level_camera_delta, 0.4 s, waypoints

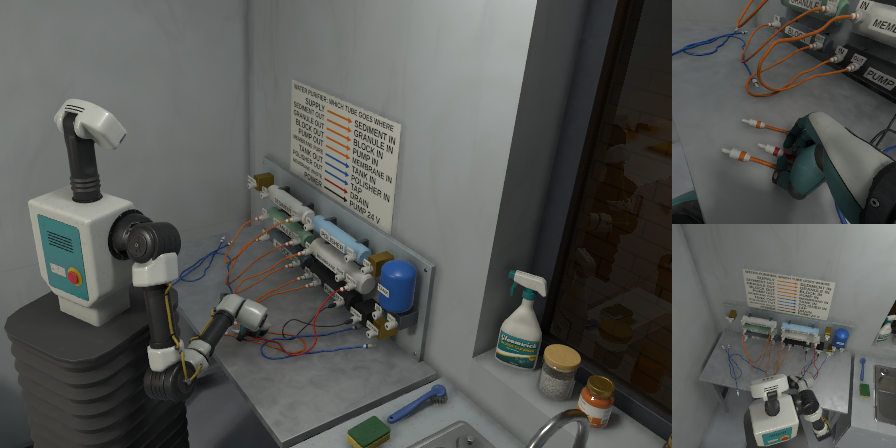R -234 1153 1541, -39 91 16, 40 0 92, 5, tips 18 33 105, 18 62 107, 7 43 74, -10 41 65, -22 39 59. Base. Camera 1970, 2 44 90, 100 -5 0

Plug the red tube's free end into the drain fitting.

R500501500500500500495t499504501i500495501m500500500r500500500l500500500 B500500500
